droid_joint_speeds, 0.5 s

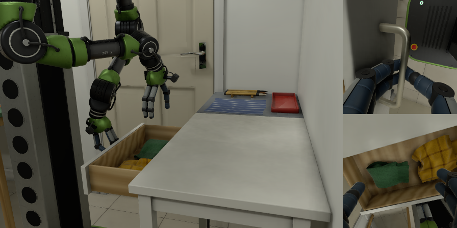R joints -54 -10 102 20 -57 148, 282 107 890, 0 0 -100, -17 -99 0, 109, tips 0 -64 146, 12 63 147, -12 63 147. L joints -87 -26 86 23 -63 76, 99 71 722, 34 0 -94, -94 -1 -34, 0, tips 0 7 144, 12 1 145, -12 1 144. Torso joints 772. Base. Camera 659 -854 1154, -31 91 -27, 95 32 -4

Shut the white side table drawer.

[0.91, -0.07, 0.31, 0.38, -0.64, -0.73, 0.13, 0.000, 0.000, 0.000, 0.000, 0.000, 0.000, 0.000, 0.000, 0.000, 0.00, 0.00, 0.00, 0.00, 0.00, 0.00, 1.00, 0.000, 0.000, 0.000, 0.000, 0.000, 0.000, 0.000, 0.000, 0.000, 0.000, 0.000, 0.000, 0.000]
